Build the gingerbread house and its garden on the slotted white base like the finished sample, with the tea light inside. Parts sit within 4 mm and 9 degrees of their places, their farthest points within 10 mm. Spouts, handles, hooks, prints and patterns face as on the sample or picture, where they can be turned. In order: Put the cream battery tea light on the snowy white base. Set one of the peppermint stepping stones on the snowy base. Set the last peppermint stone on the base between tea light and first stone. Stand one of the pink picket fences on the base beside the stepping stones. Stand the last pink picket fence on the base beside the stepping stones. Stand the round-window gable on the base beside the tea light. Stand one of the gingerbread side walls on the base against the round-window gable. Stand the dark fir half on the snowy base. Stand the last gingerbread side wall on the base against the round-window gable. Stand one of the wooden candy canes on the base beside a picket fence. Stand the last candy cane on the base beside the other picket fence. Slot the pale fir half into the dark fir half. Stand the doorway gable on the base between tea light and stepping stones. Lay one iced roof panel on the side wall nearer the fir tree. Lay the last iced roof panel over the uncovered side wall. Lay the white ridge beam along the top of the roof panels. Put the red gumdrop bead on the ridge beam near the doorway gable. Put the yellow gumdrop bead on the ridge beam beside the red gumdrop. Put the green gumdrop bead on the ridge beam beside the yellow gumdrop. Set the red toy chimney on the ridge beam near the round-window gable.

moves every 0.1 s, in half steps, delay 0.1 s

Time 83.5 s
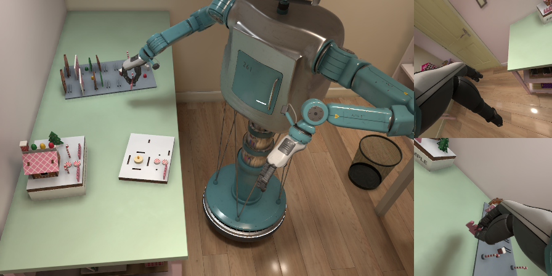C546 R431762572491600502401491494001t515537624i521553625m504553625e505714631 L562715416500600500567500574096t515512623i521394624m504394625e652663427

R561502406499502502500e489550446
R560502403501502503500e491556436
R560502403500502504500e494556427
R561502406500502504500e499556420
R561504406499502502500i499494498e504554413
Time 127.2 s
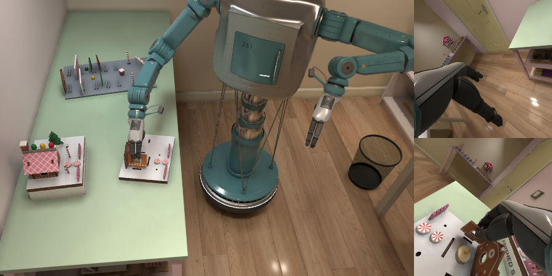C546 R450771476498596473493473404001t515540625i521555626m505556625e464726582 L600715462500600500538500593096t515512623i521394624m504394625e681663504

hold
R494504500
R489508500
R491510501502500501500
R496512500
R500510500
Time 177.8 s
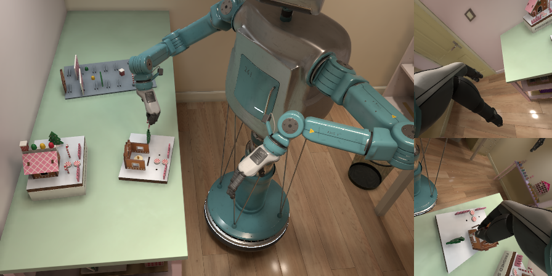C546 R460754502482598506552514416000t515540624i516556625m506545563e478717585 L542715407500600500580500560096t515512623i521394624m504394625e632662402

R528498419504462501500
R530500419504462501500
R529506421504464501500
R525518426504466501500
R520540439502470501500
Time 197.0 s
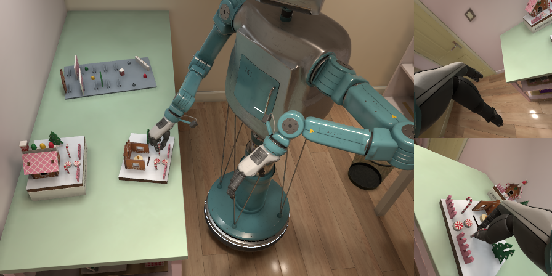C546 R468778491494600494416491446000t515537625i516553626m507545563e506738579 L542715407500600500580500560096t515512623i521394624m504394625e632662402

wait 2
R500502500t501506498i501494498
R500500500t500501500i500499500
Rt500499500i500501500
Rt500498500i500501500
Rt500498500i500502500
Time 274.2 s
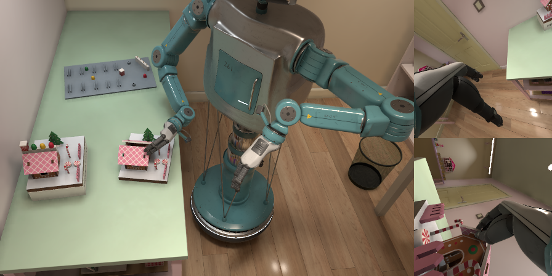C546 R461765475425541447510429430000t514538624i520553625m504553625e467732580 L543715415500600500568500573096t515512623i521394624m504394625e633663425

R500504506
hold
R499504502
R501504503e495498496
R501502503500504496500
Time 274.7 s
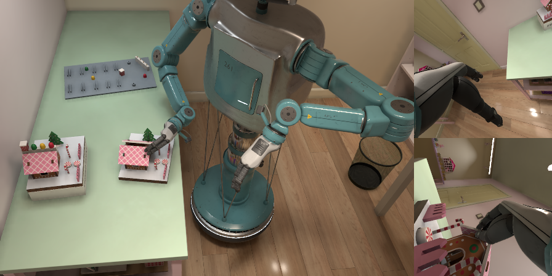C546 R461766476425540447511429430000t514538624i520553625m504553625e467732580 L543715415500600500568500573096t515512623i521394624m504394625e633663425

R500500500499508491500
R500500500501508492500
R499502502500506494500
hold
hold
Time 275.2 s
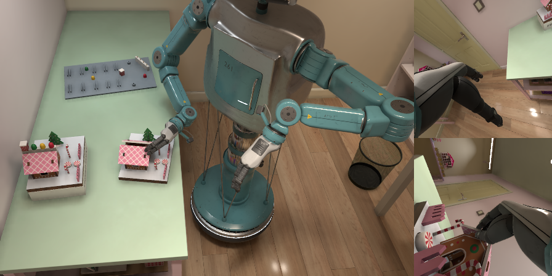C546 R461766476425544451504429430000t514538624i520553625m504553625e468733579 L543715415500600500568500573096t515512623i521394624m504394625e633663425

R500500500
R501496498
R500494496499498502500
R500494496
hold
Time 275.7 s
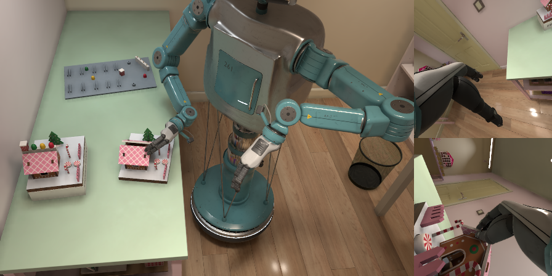C546 R461765476425544451504428430000t514538624i520553625m504553625e468733579 L543715415500600500568500573096t515512623i521394624m504394625e633663425

R501498498
hold
hold
hold
R498498499501498503500
R496498499504494506500
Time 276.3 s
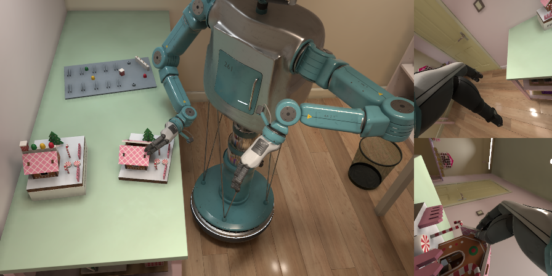C546 R461765475425544450505428430000t514538624i520553625m504553625e468733579 L543715415500600500568500573096t515512623i521394624m504394625e633663425

R498500499
R499504502
R500506504
R500504504
R500504504
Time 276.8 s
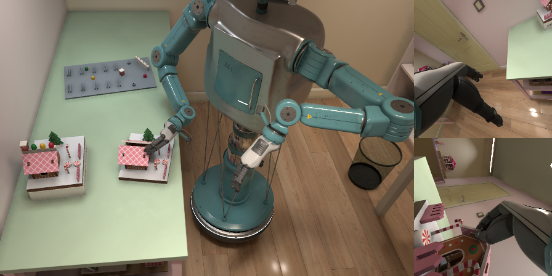C546 R461765476425543449508430429000t514538624i520553625m504553625e467732579 L543715415500600500568500573096t515512623i521394624m504394625e633663425

R500504504
R501504503
R501502503
R502502501500504496500
R502500501500508494500
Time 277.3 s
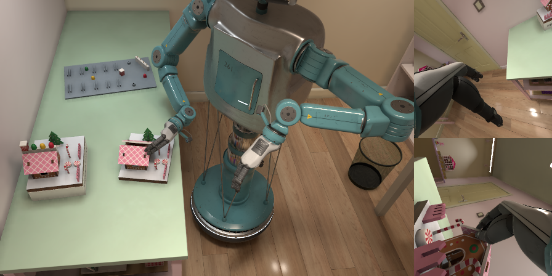C546 R461766476425543449508430429000t514538624i520553625m504553625e467732580 L543715415500600500568500573096t515512623i521394624m504394625e633663425

R502502501501508492500
R499502502500506494500
hold
Rt502517494
hold
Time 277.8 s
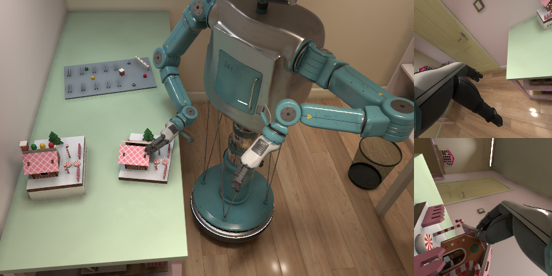C546 R461766476425546453501429429000t514538624i520553625m504553625e469734579 L543715415500600500568500573096t515512623i521394624m504394625e633663425

hold
R500498500
R500496496
R500496496
R500496496
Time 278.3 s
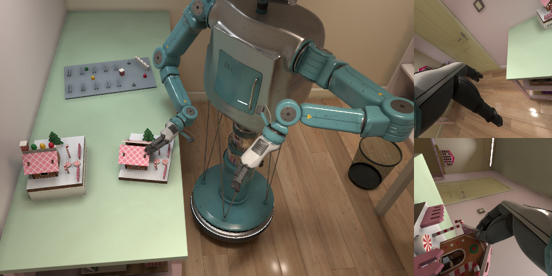C546 R461766476425546453501429429000t514537624i520553625m504553625e469734579 L543715415500600500568500573096t515512623i521394624m504394625e633663425

R500496496
hold
hold
hold
R500498500501498503500
R497498501502494505500
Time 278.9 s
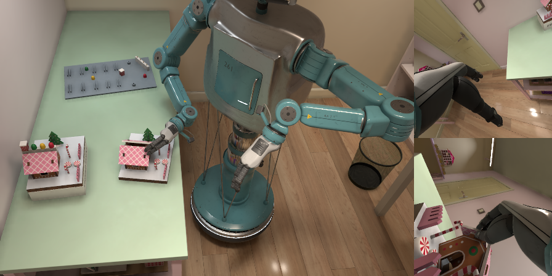C546 R461765475425546453501430429000t514538624i520553625m504553625e469734579 L543715415500600500568500573096t515512623i521394624m504394625e633663425

R496498500502492505500
R496500500502494505500
hold
R499502502501498503500
R499504504
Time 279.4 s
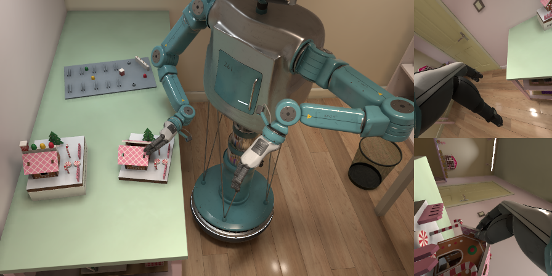C546 R460765475425544450507431428000t514538624i520553625m504553625e467732579 L543715415500600500568500573096t515512623i521394624m504394625e633663425

R498504506
R500506506
hold
R500504504
R501502503501502498500
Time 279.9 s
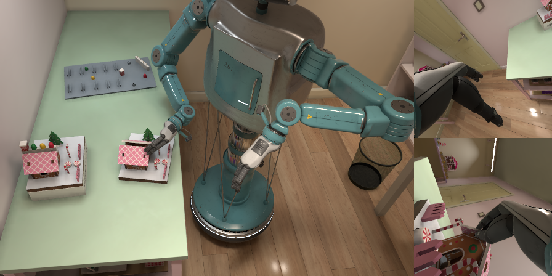C546 R460766476426544450508431428000t514538624i520553625m504553625e467732580 L543715415500600500568500573096t515512623i521394624m504394625e633663425

R502502501500506496500
R500502500501508492500
R499502502501508492500
R499502502500506494500
hold
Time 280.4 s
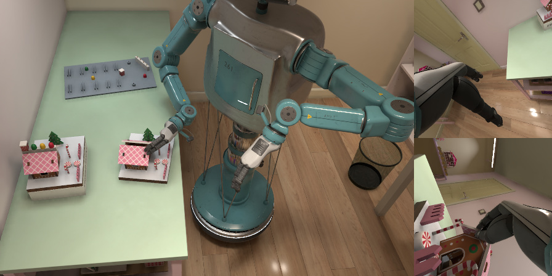C546 R461766476425547453502431428000t515538624i520553625m504553625e468733580 L543715415500600500568500573096t515512623i521394624m504394625e633663425

hold
R500500500
R501496498500500500500
R500494496
R500494496
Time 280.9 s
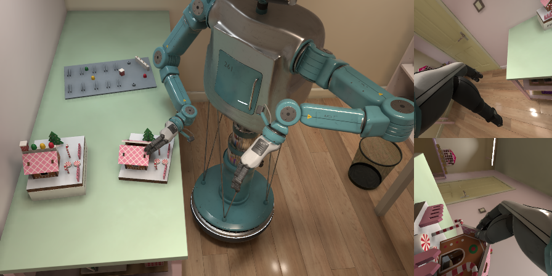C546 R461765476425548454500431428000t514538624i520553625m504553625e468733579 L543715415500600500568500573096t515512623i521394624m504394625e633663425

hold
hold
hold
R501502498500496504500
R499502497502492507500
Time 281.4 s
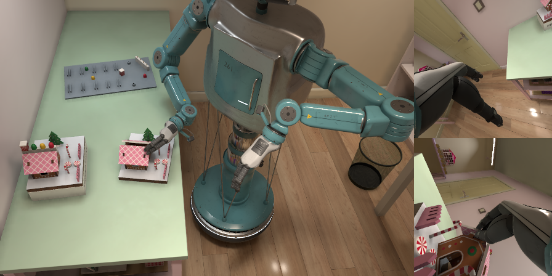C546 R461765475425548454500431428000t514538624i520553625m504553625e468733579 L543715415500600500568500573096t515512623i521394624m504394625e633663425

R498504499503490510500
R500504500501490509500
R500504500500494506500
R499502502
R500504504
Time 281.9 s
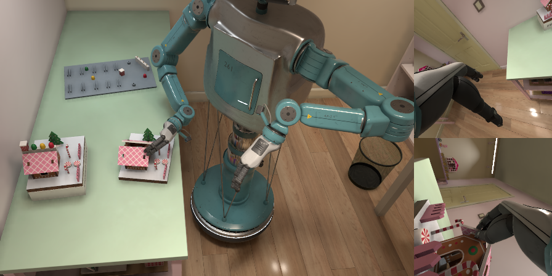C546 R460765475426543449510432428000t514538624i520553625m504553625e467732580 L543715415500600500568500573096t515512623i521394624m504394625e633663425

R500504504
R500504504
R500504504
hold
R502502501
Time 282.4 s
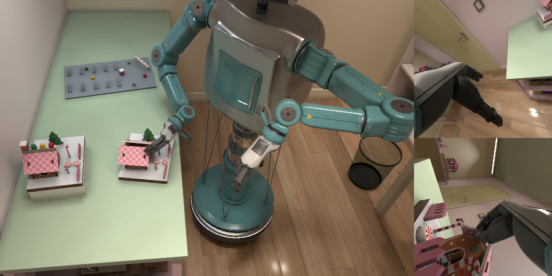C546 R461766476426543449510432428000t515538624i520553625m504553625e467732580 L543715415500600500568500573096t515512623i521394624m504394625e633663425

R502502501501504496500
R502500501501508492500
R500500500499508491500
R499502502500506494500
hold
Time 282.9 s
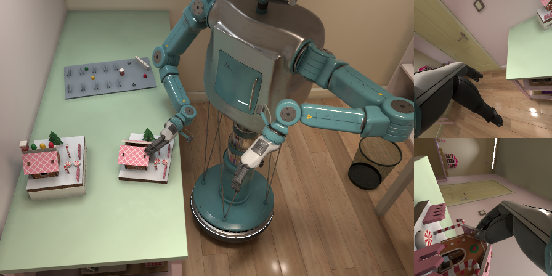C546 R461766476425546452504431427000t514538624i520553625m504553625e468733580 L543715415500600500568500573096t515512623i521394624m504394625e633663425

R500502500501502498500t501517493i500489496m500493497
R500502500
hold
hold
R501500498e495496496
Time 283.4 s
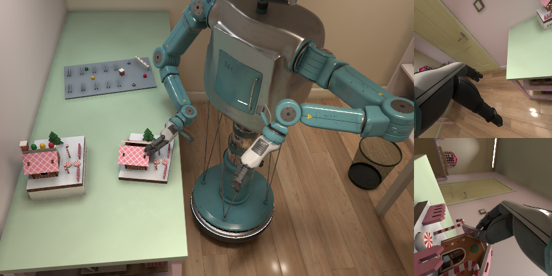C546 R461766476425547453502432427000t514538624i521553625m504553625e469733580 L543715415500600500568500573096t515512623i521394624m504394625e633663425

R500498496
R500496496498500499500
R500494496
R500496496500500500500
hold
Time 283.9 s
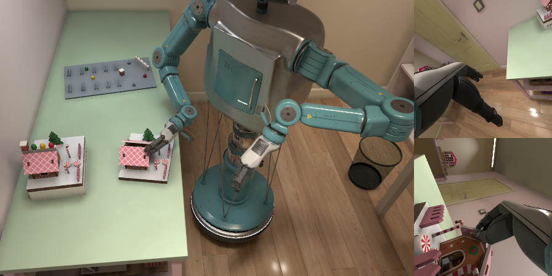C546 R461765475425547453502431428000t514538624i521553625m504553626e468733579 L543715415500600500568500573096t515512623i521394624m504394625e633662425

hold
hold
R499498502496496505500
R497498503493494508500
R496500505492492510500
R497500503492492510500
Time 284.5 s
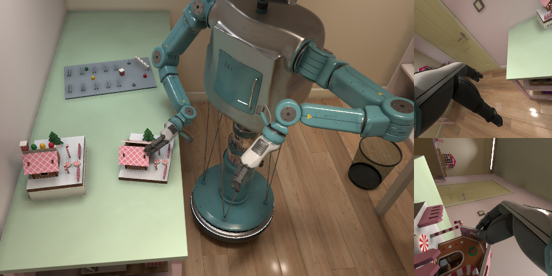C546 R461765475425544450506430429000t514538624i521553625m504553626e467733579 L543715415500600500568500573096t515512623i521394624m504394625e633662425

R499500504
R500502504497498501500
R500504504
R500506504
R500504504
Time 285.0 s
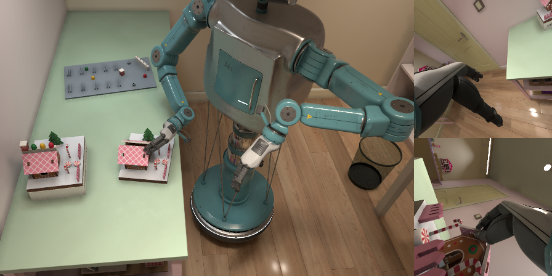C546 R460765476426539446511427433000t514538624i521553625m504553626e467732580 L543715415500600500568500573096t515512623i521394624m504394625e633662425

R500504504
hold
R501502503
R500502500501504496500
R500500500500508494500
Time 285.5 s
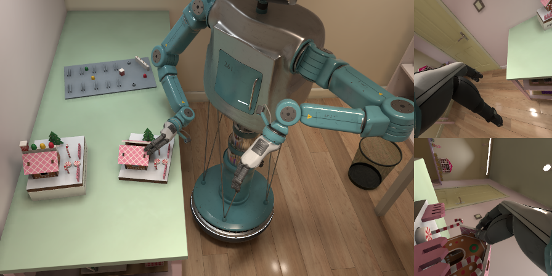C546 R461766476426539446511427433000t514539624i521554626m504553626e467732580 L543715415500600500568500573096t515512623i521394624m504394625e633662425

R500500500498508493500
R499502502500506494500
R499502502501504496500
hold
Rt501515494
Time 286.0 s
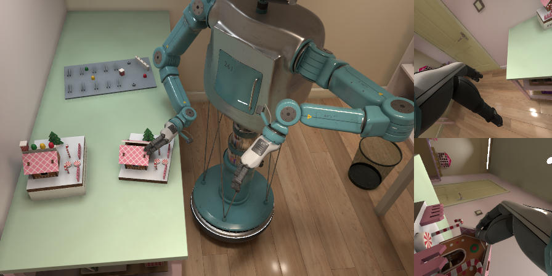C546 R460766476425542450504427432000t514539624i521554626m504554626e469733579 L543715415500600500568500573096t515512623i521394624m504394625e633662425

hold
hold
R505504504497498503500
R509508506495496507500
R509508506496496505500
hold
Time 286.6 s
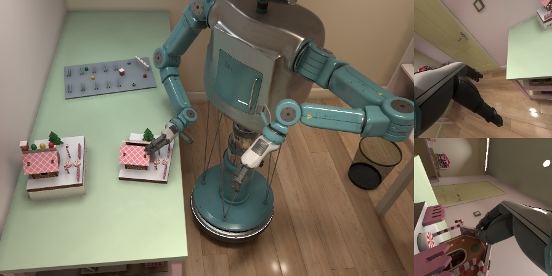C546 R461766477424539447507425434000t515539623i521554626m504554626e469734579 L543715415500600500568500573096t515512623i521394624m504394625e633662425

R500506506
R497508507
Rt500513495i499487494m501491495
hold
hold
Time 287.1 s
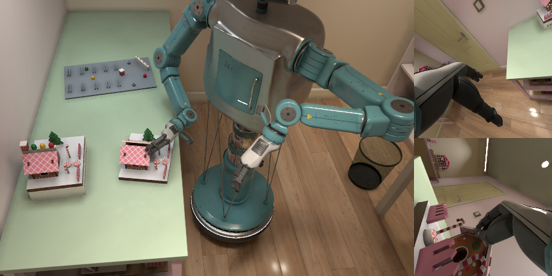C546 R461767477425539447508425434000t515539623i521554626m504554626e469734580 L543715415500600500568500573096t515512623i521394624m504394625e633662425

hold
R500500500t500511497i499491497m500493497
R500498500t500504499i500497499m500498499
Rt500499500i500501500m500501500
Ri500501500m500501500
Rt500498500i500502500m500502500
Rt500498500i500502500m500502500
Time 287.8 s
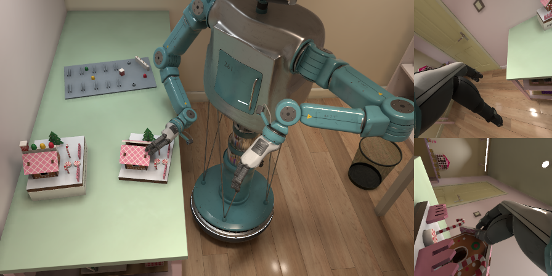C546 R461767477425539447507425434003t515537624i522556626m504555626e469734580 L543715415500600500568500573096t515512623i521394624m504394625e633662425

Rt500494500i500507499m500507499
Rt500490500i500507499m500508499
Rt500489500i499506500
Rt499491500
Rt499494500
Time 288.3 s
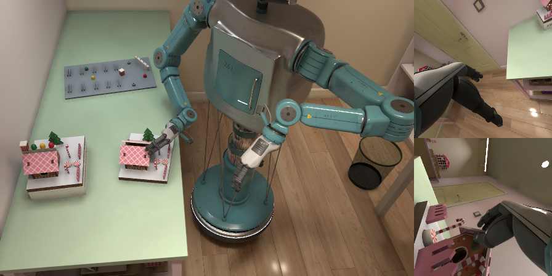C546 R461767477425539447508425434019t516529624i522563625m504563625e469734580 L543715415500600500568500573096t515512623i521394624m504394625e633662425

Rt499496501
Rt499498501
hold
Rt499500501
Rt499501500
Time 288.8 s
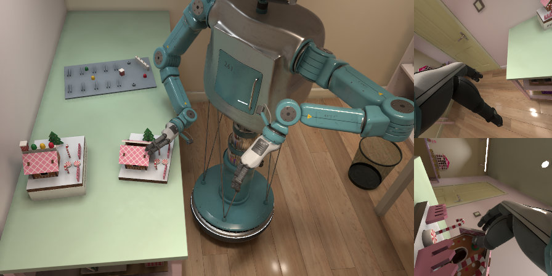C546 R461767477425539447508425434025t515524624i521564625m504564625e469734580 L543715415500600500568500573096t515512623i521394624m504394625e633662425

hold
Rt499502500
hold
R503500499t499502500
R513500499t499502500
R524498499t500502500
R529482498t501503500
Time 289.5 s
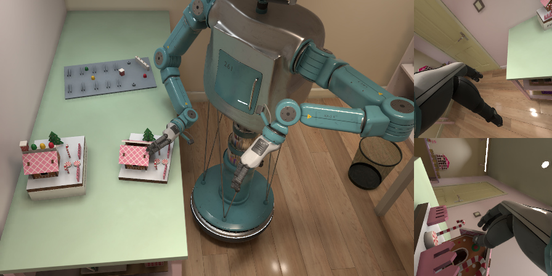C546 R463767477425539447507425434022t514527625i521564625m504564625e470734579 L543715415500600500568500573096t515512623i521394624m504394625e633662425

R524464499
R515448500
R506440500e481488510
R500448500
R498464499
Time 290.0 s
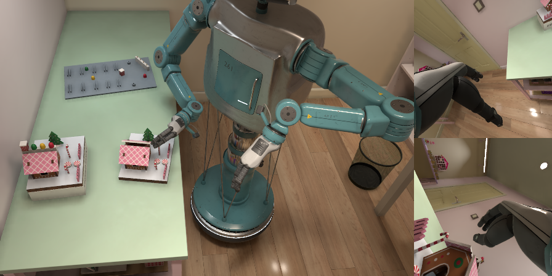C546 R467755477425539447507425434020t515530625i521564625m504564625e469733581 L543715415500600500568500573096t515512623i521394624m504394625e633662425

R500482500
R500494500
hold
hold
B498498498
B493492493
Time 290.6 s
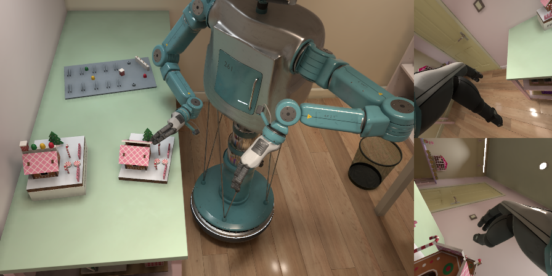C546 R467752477425539447508425434020t515530625i521564625m504564625e468732582 L543715415500600500568500573096t515512623i521394624m504394625e633663425

B485484486
B476476479
B469469473
B463463468
B459459464
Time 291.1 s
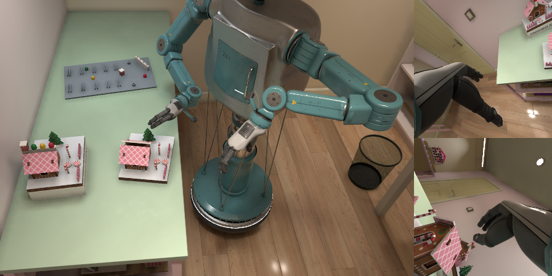C546 R462752501421539453503425434020t515530625i521564625m504564625e470732602 L533715433500600500573500568096t515512623i521394624m504394625e626663435

B456457461
B455456460
B455456460
B456457462
B459460465
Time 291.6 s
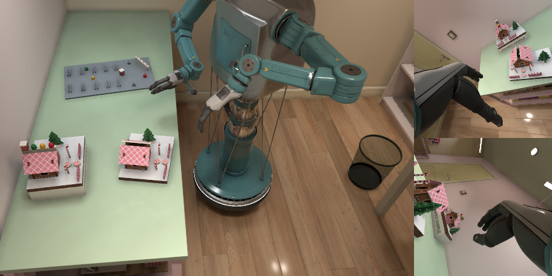C546 R458752547415539464494425434020t515530625i521564625m504564625e481732649 L519715469500600500582500557096t515512623i521394624m504394625e610662460

B464465468
B471471473
R500500496500500500500 B478477480
B485484487
B493493493
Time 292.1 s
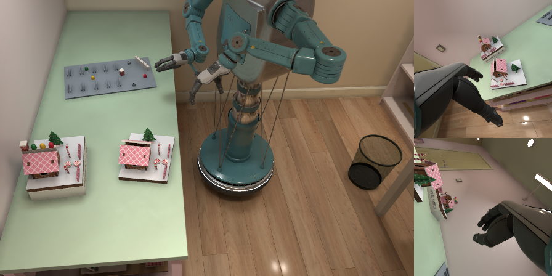C546 R460752586412539474486425436020t515530625i521564625m504564625e494732683 L511715502500600500588500547096t515512623i521394624m504394625e600662481

hold
R500502496
hold
hold
hold
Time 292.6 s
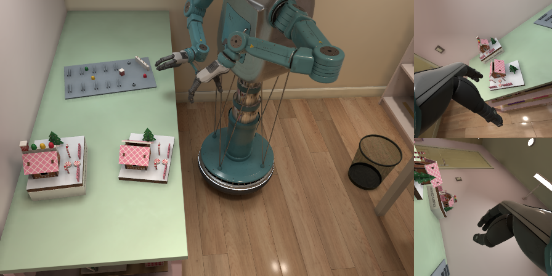C546 R460752588411539475485425436020t515530625i521564625m504564625e495732686 L511715503500600500589500546096t515512623i521394624m504394625e599663483

hold
R494502509502500494500t500499500i500501500
R487506521503502488500t500495500i500504500m500504500
R480510535504502478500
R473514547505504470500t500497500
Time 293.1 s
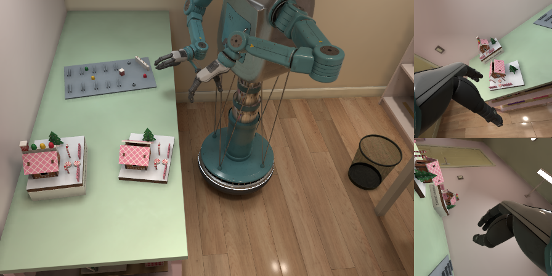C546 R459753591414544476480427435024t515527625i521567625m504566625e495731688 L511715504500600500589500546096t515512623i521394624m504394625e599663483

R465516555507504466500
R463518561508504464500
R462518563508504462500e474448550
R461518562508506462500e471444547
R461518560508506462500
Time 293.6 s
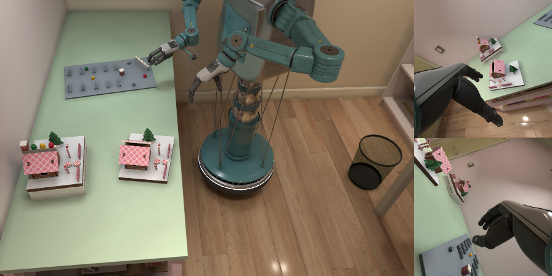C546 R450759607432571483456442432028t515525625i521568625m504568625e490721702 L511715504500600500589500546096t515512623i521394624m504394625e599662483

R461520560509506461500
R461518562509504461500
R461520562508504462500
R461522562506506462500
R461520562507506460500
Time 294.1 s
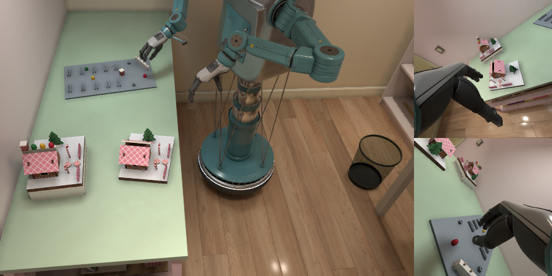C546 R441765623460591491437466431028t515525625i521568625m504568625e485706712 L511715504500600500589500546096t515512623i521394624m504394625e599663483

R461522562509504461500
R461524560508504462500
R465526557508506464500
R469530550506506468500
R479532532504504478500
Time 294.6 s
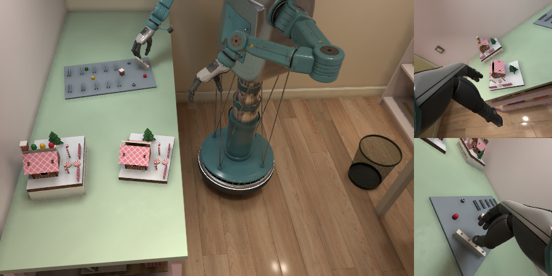C546 R432771639492600499427494432028t515525625i521568625m504568625e481693716 L511715504500600500589500546096t515512623i521394624m504394625e599663483

R490530515502502490500
R499520504
R502508501501500498500
hold
R500500500
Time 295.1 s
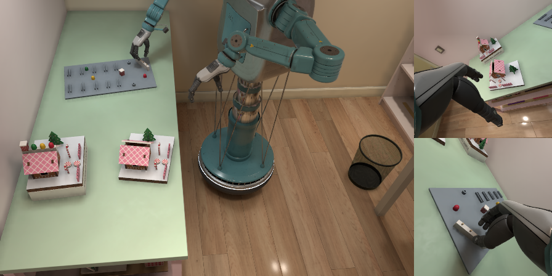C546 R431776643500600500426500433028t515525625i521568625m504568625e479693715 L511715504500600500589500546096t515512623i521394624m504394625e599663483

hold
hold
Re508514501
Re517524505
Re520528504
Re522530504
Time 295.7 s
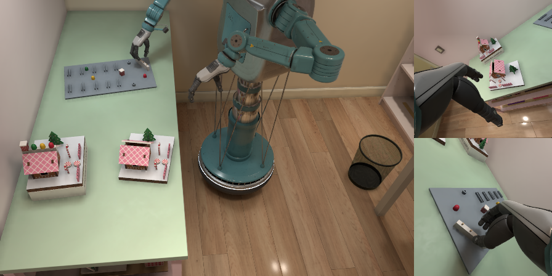C546 R431776643500600500426500433028t515525625i521568625m504568625e481696715 L511715504500600500589500546096t515512623i521394624m504394625e599662483

Re523534502
Re525536501
Re529540498
Re532542495
Re533546492
